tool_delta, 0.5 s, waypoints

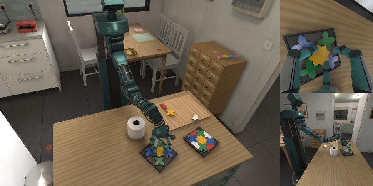R 124 858 530, -10 86 -50, -99 -14 -4, 50, tips 0 -35 152, 26 15 151, -31 18 153. Base. Camera 908, 2 64 77, 100 -3 0

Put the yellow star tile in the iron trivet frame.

R499500501500500500483t500505498i498499499m505495498 B500500500
